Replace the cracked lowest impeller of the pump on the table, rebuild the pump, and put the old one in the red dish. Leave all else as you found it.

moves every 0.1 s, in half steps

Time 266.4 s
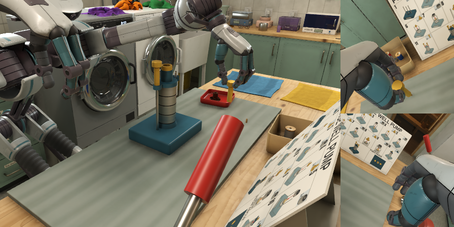C526 R450543371500600500581500442049t521523653i534592654m509593655e338557370 L548567455500600499414501552017t522460653i534422654m509423654e508541581

L445406501501504502500
L445404501501504502500
L445404499
L445404501500504500500e480448490
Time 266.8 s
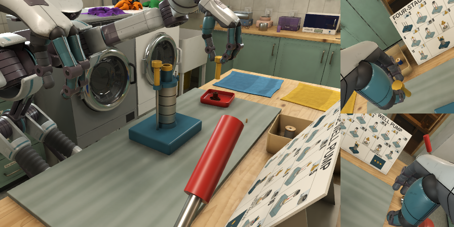C526 R450543371500600500581500442049t521523653i534592654m509593655e338557370 L536548456500600499416500554017t522460653i534422654m509423654e505532579

L445406501e476444491
L439410502500504500500e475444489
L431418499
L423436500500504500500
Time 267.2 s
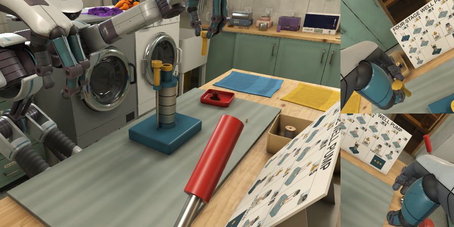C526 R450543371500600500581500442049t521523653i534592654m509593655e338557370 L524530456500600499417501556017t522460653i534422654m509423654e500521577

L421458501
L422484503500504500500
L432510501e495490504
L453538499e504506509
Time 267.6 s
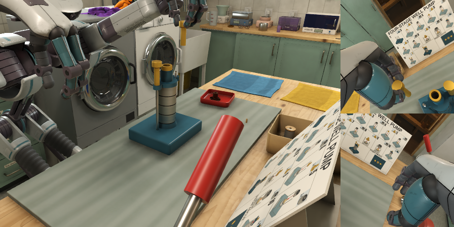C526 R450543371500600500581500442049t521523653i534592654m509593655e338557370 L509525456501600499418501558017t522460653i534422654m509423654e498517578

L474558501e511520510
L492562502e515528513
L500550500
L500528500
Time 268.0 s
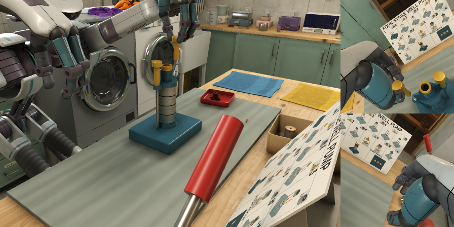C526 R451543371500600500581500442049t521523653i534592654m509593655e338557370 L505536456501600499418501558017t522460653i534422654m509423654e500521580

hold
hold
hold
hold
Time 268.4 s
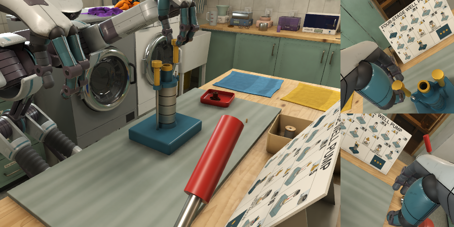C526 R450543371500600500581500442049t521523653i534592654m509593655e338557370 L505538456500600499418501558017t522460653i534422654m509423654e501522580

L502514499
L500528500
L501534502
L501528502
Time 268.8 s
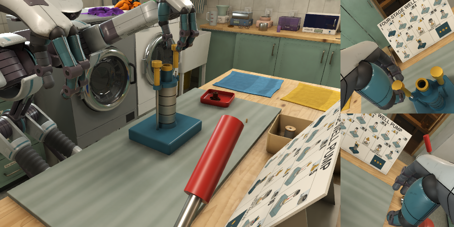C526 R450543371500600500581500442049t521523653i534592654m509593655e338557370 L505542456500600499418501558017t522460653i534422654m509423654e502525580

L501516502
hold
hold
hold
L500504500
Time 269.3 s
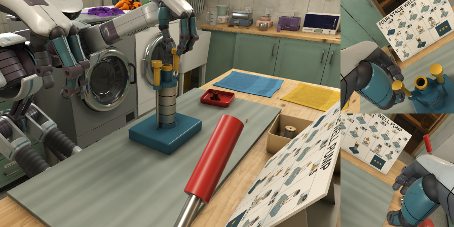C526 R450543371500600500581500442049t521523653i534592654m509593655e338557370 L505544456500600499418501558017t522460653i534422654m509423654e503526581

L500508500
L500512500
L500512500
L500512500
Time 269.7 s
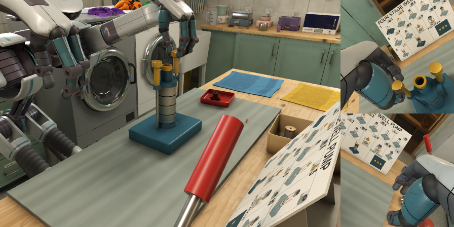C526 R450543371500600500581500442049t521523653i534592654m509593655e338557370 L505547456500600499418501558017t522460653i534422654m509423654e503527581

L500510500e500500504
L500508500e499498503
L500498500e501502497
hold
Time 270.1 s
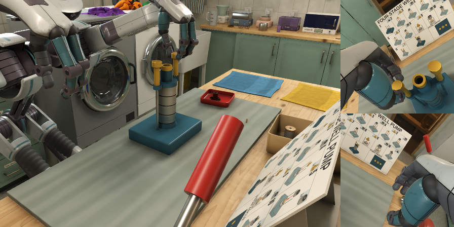C526 R450543371500600500581500442049t521523653i534592654m509593655e338557370 L505548456500600499418501558017t522460653i534422654m509423654e503527581

hold
hold
hold
hold
L500500500500536500500
